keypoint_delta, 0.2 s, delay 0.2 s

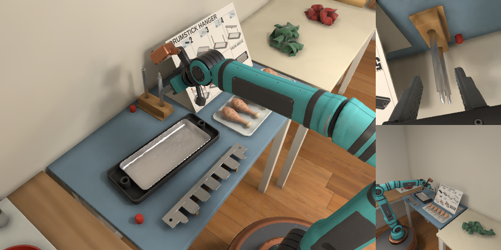R -58 662 807, -52 70 49, -68 0 -73, 46. Camera 838, 0 73 69, 100 0 0

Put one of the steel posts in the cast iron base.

R493504507503498502501499504
